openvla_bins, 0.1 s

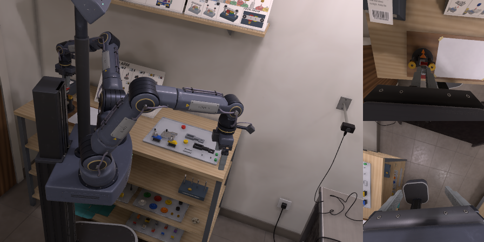R 146 137 1299, -13 84 52, 1 53 -85, 110. L -679 -217 2008, -12 84 53, 93 28 -22, 11. Base. Camera 1136, 13 -84 -52

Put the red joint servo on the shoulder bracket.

128 128 128 128 128 128 255 127 132 130 128 128 128 1 128 128 128
